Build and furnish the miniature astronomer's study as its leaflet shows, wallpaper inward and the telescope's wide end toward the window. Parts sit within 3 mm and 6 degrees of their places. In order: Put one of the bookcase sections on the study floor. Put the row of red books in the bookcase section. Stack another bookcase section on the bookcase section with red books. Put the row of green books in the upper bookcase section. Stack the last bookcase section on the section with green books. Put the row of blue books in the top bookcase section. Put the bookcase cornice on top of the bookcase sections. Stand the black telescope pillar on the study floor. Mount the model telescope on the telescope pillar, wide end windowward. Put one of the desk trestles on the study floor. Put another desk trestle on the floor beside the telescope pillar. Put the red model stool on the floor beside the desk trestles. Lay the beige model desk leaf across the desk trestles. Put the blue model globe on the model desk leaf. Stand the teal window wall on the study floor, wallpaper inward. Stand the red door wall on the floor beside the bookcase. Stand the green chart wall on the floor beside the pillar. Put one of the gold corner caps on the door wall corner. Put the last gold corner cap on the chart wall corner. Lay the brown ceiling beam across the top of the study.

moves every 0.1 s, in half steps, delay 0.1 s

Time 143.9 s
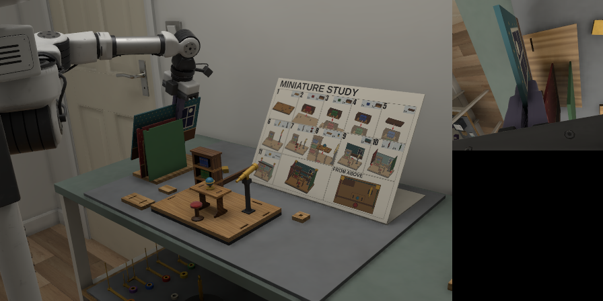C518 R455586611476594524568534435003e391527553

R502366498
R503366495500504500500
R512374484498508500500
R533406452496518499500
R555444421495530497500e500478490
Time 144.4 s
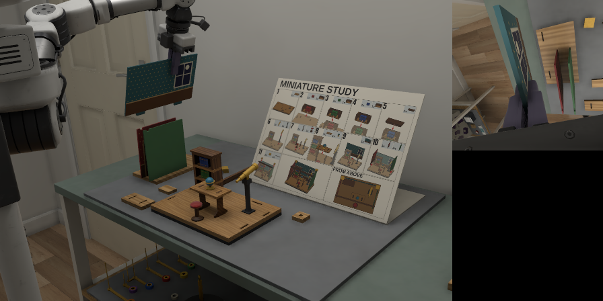C518 R456552610477594524567533433003e395511548

R570484400493546495500
R573508394489558494500
R576522389485566494500
R578524387485568494500
R577524385483568496500
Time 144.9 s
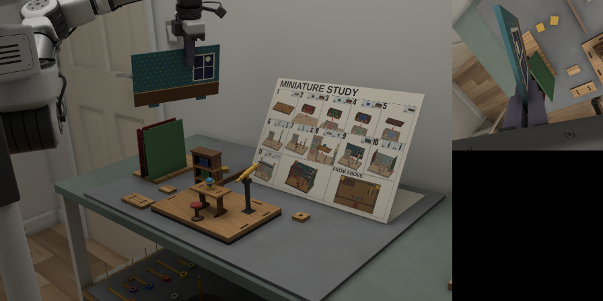C518 R473547586491597523535525410003e394510547

R577526383484570498500
R575526385484570500500
R575524383484570502500
R573524384484568504500
R570532388486566504500
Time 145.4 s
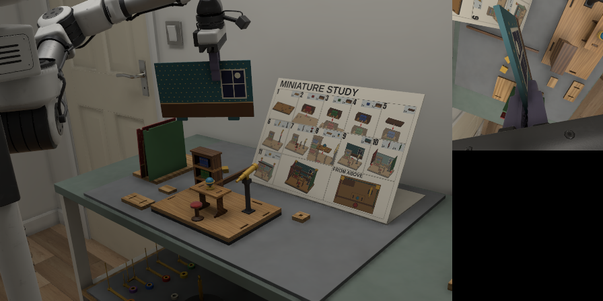C518 R493553557502599512477512403003e403515551

R560556404489558506500
R549582422491550505500
R533608448493534505500
R516616469494520503500
R497602482498510500500
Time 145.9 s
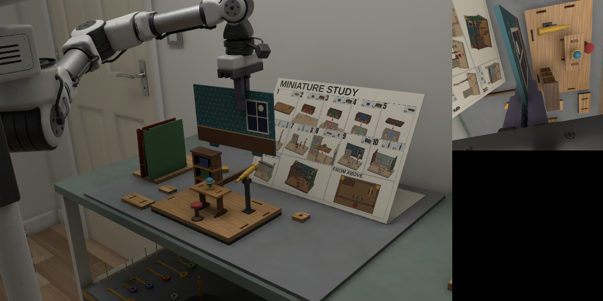C518 R506567536501600502436502423003e419525553

R487576482
R488542488
R493516495
hold
R500500502
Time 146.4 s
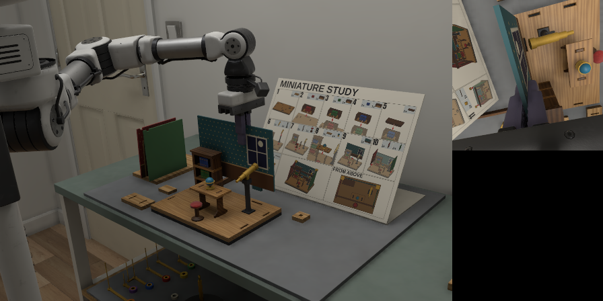C518 R505587531500600501431501428003e418533555

hold
hold
R500518498
R499536496
R497538496
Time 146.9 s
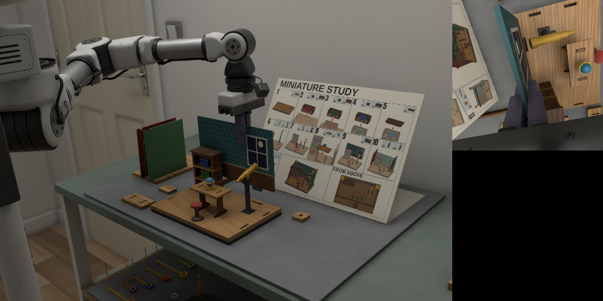C518 R505588531500600501431501427003e418534555

R498526498
R498512498
hold
hold
hold
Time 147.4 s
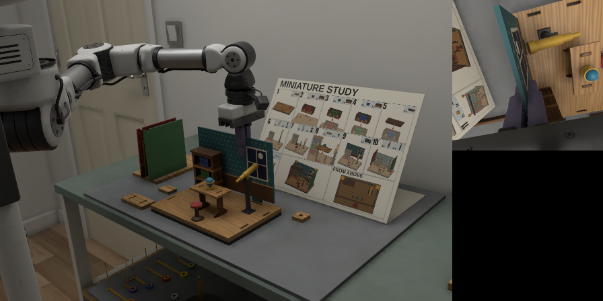C518 R505594531500600500431501428003e418537556

R498500502
R496500503
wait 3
R502500498
R502500498502500500500
hold
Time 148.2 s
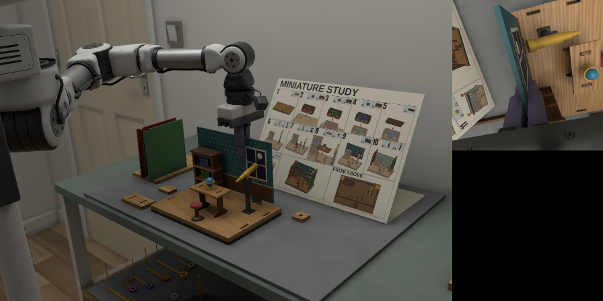C518 R505594531500600500431500427003e418537556

hold
hold
R500502500
R500506500
R500510500
R500510500
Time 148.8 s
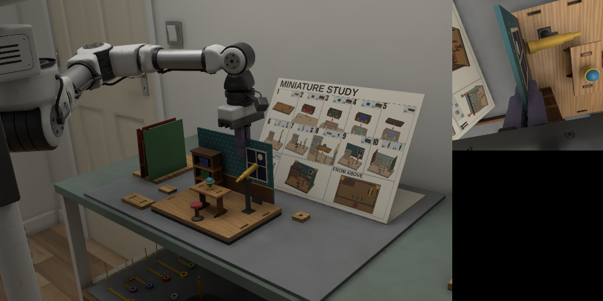C518 R505595531500600501431501427003e418537556

R500514500
R500518500e500516502
R502500500e500498500
hold
hold
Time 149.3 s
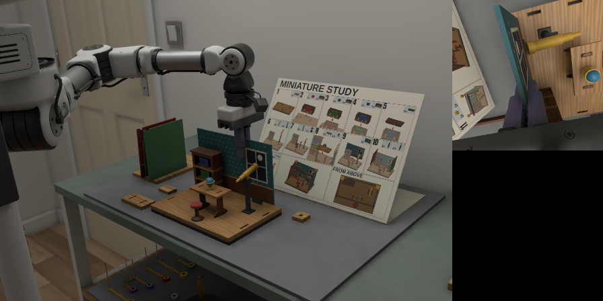C518 R505595531501600501431502427003e418538556

hold
hold
hold
R498498500
R498496500
hold
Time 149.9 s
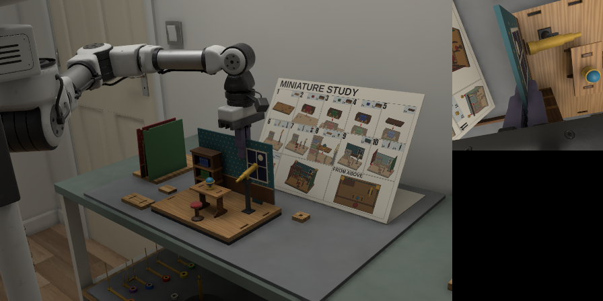C518 R505595531501600501431501427003e418537556

R500496500
hold
hold
R500500500
R500504500
R500508500
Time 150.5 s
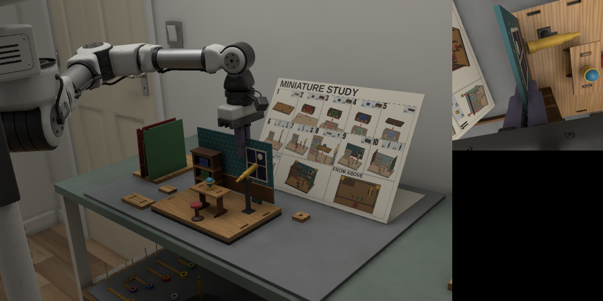C518 R505594531500600501431501427003e418537556

R500510500
R500510500
R500510500
R500510500
hold
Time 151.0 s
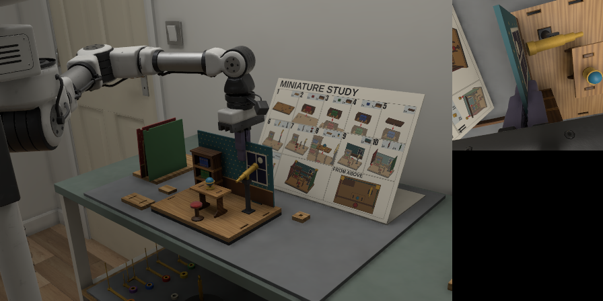C518 R505597531500600501431501427003e418538556

hold
hold
R500502500500500500510
R500502500500500500505
hold
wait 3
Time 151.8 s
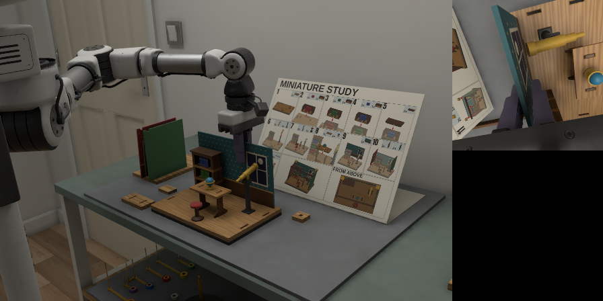C518 R505598531501600501431501427007e418538556

hold
hold
R500468500
R500432500500500500521
R500398500
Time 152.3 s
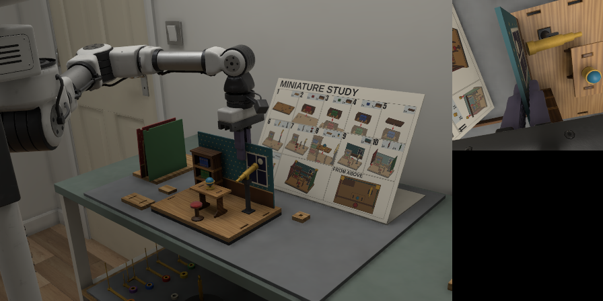C518 R505596531500600501431501427007e418537556

R500384500
R496376503
R490382512500498500500
R461414538500486500500
R431454567500472502500
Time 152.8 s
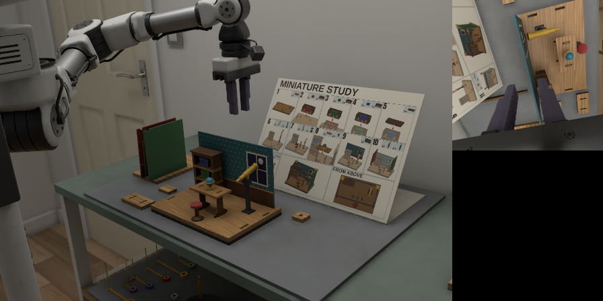C518 R503565532501600501432502427028e417523553

R412488588498454502500
R411506593498440500500
R411514591500428500500
R410514589500424502500
R409512591500422502500
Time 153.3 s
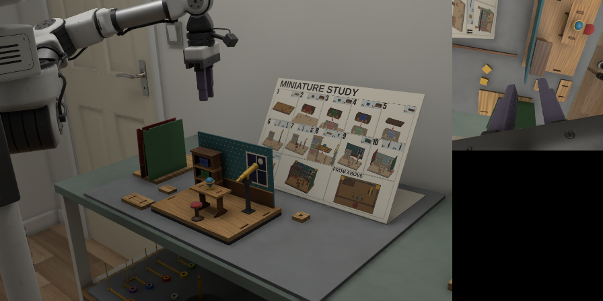C518 R484563552501600501468501405028e395521552

R409512591500422500500
R409512591500422500500e430506480
R411512591500422500500
R411514591500424502500
R412518588500430502500
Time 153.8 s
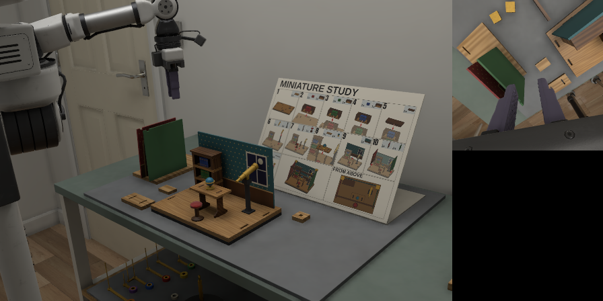C518 R460566575500600500536500407028e376522547

R419536581500444500500
R432558569502460500500
R458568543502480500500
R483564519500492502500
R499542504
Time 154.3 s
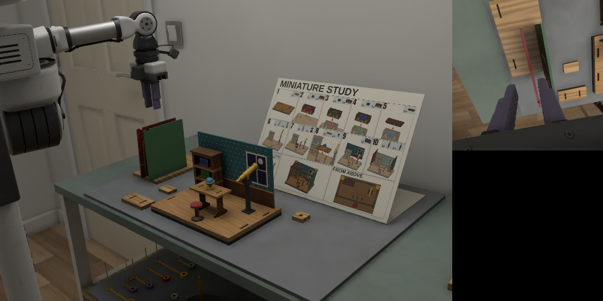C518 R442576593500600500572500431028e366526544

R500518500
hold
hold
R502500500
hold
R500504500
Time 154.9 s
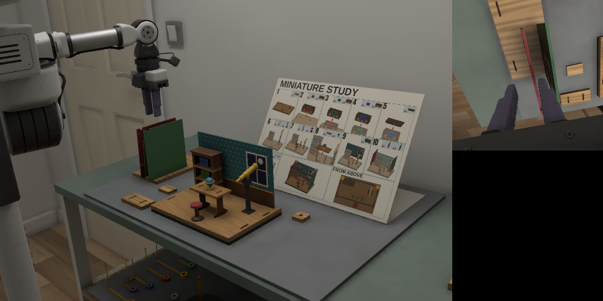C518 R441582593499600500573501431028e366529544

R500520498
R502538498
R502552498
R502556498
R502554498502500498500
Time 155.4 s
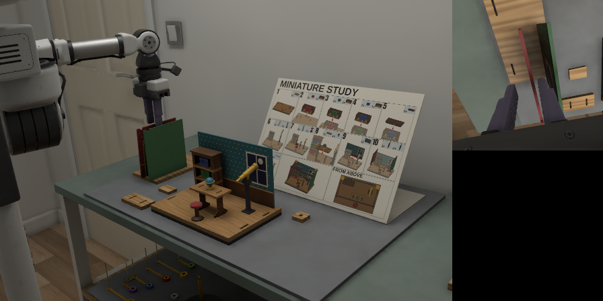C518 R442590593499600500573501431028e366532545

R502546500
R500534500
R500522500
R500510500
hold
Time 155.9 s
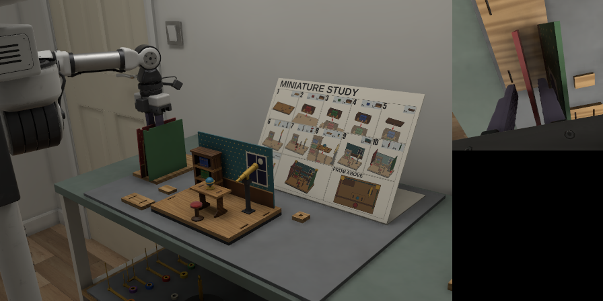C518 R442599593500600501573501431028e365537545

hold
R500500500500500500472
hold
hold
hold
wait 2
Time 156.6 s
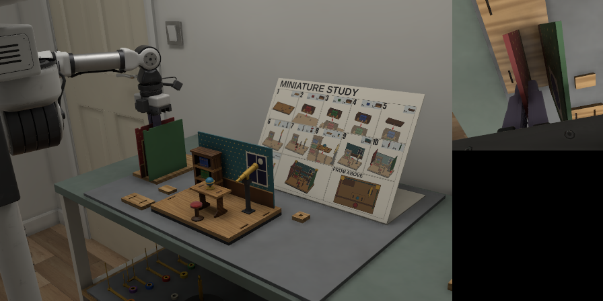C518 R441599593500600501573501431004e365537545

hold
hold
hold
hold
R500468500
R500434500500500500500
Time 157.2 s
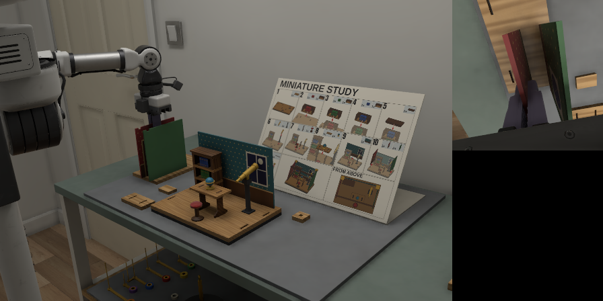C518 R441599593499600502573502431003e365537545

R500400500
R498390500
R498380500
R500378500
R500378498
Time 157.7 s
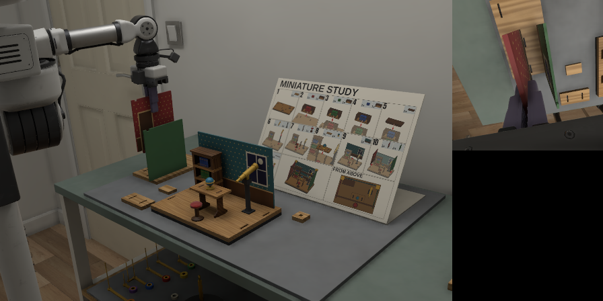C518 R441576593499600502573502431003e366525543

R503382495
R511394476
R521414452
R533462424e498480490
R542508405e489498494
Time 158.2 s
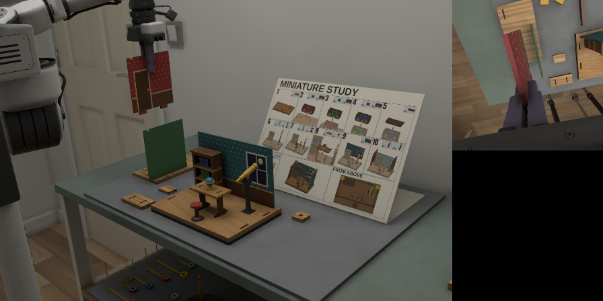C518 R444548588499600502573502431003e370512540

R544536394498500498500e489504496
R546540392
R546540392
R545546398
R535572422e506522515
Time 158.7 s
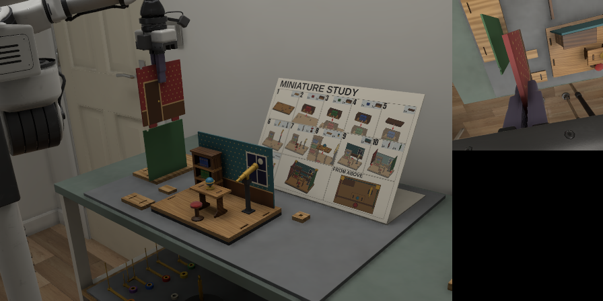C518 R455554563500600502573501431003e369511539

R523600450e505564532
R514614474e501580534
R512612484
R516590483500500498500
R517566481
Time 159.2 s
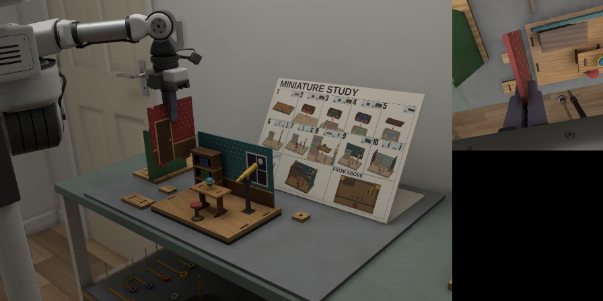C518 R461575551500600501573501431003e371523545

R512536486
R505514495
hold
R500500500
hold
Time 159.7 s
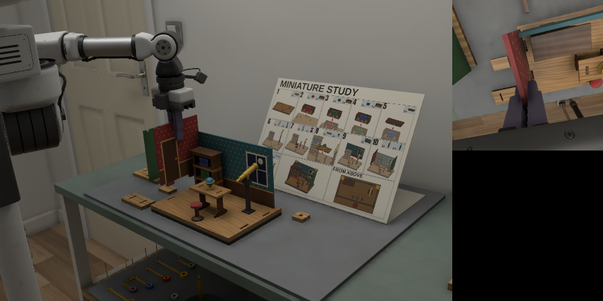C518 R464587548501600501573500431003e373527547

hold
R502520498500500502500
R503538495
R503540495500500502500
R501526496500500502500
R501512496
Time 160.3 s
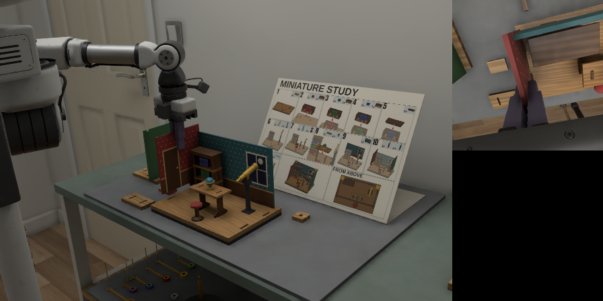C518 R464593547500600501573501431003e374529548

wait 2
R500500500
hold
R500502502498500500500
R500502502496500501500
hold
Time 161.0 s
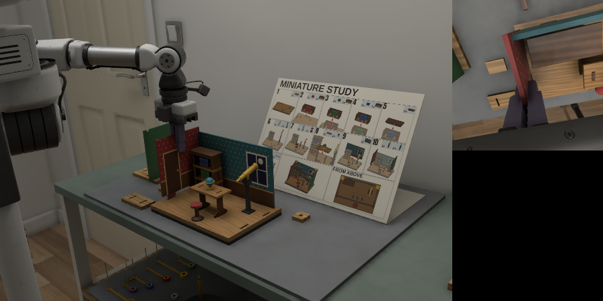C518 R464594547499600501573501431003e374529548

hold
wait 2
R498500500500500498500
hold
R498498500
hold
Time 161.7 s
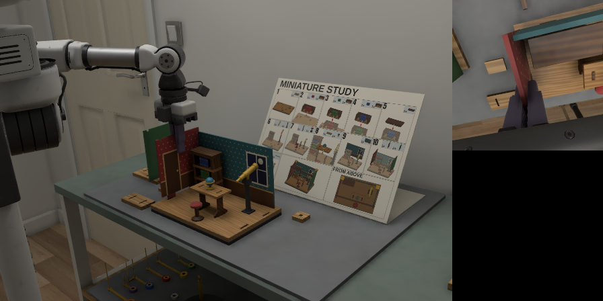C518 R464595547500600499573500432003e374530548

hold
hold
R498500500
R498502498
R498504498
R500506500
